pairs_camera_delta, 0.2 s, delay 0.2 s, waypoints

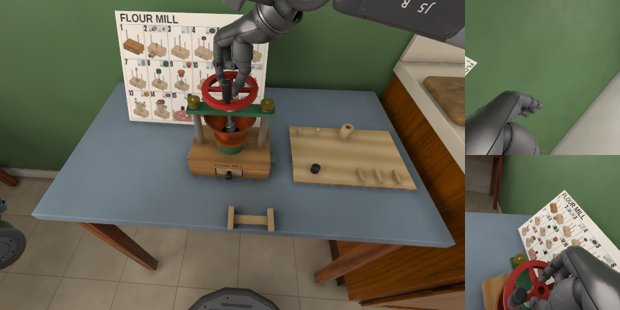R -8 -137 430, -13 70 71, -65 -60 47, 11, tips 16 28 124, 16 62 125, 7 45 63, -10 43 56, -22 42 51. L -422 -54 259, -1 -62 -79, 20 77 -60, 96, tips 15 11 123, 21 -104 125, 4 -105 125, -12 -105 122, -28 -103 103. Base. Head 4 45. Camera 1290, -1 -62 -79

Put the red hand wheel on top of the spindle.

R: position x=+1 y=+6 z=+7 rotation rx=+0.4 ry=+0.0 rz=+0.1 grip=-11 thumb thumb_x=+4 thumb_y=+31 thumb_z=-12 index index_x=+5 index_y=-30 index_z=-15 middle middle_x=+0 middle_y=+0 middle_z=+0 ring ring_x=+0 ring_y=+0 ring_z=+0 little little_x=+1 little_y=-1 little_z=+1 | L: position x=+0 y=+0 z=+0 rotation rx=+0.1 ry=+0.1 rz=+0.3 thumb thumb_x=+0 thumb_y=-1 thumb_z=+0 index index_x=+0 index_y=+0 index_z=+0 middle middle_x=+0 middle_y=-1 middle_z=+0 little little_x=+0 little_y=+0 little_z=+1 | base forward=+0 left=+0 turn_left=+0.0
